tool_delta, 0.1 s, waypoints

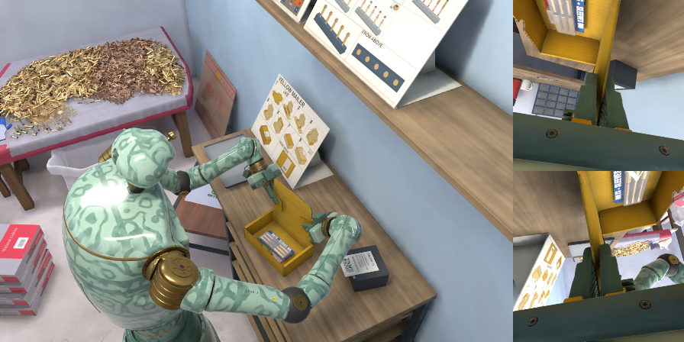R 121 1195 918, -49 64 59, -77 1 -64, 6. L 26 1197 1035, 47 65 -60, 79 0 61, 6. Base. Camera 1346, -3 71 70, 100 4 0

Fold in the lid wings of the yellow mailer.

R502499498502500502494 L509501484500500499538 B500500500
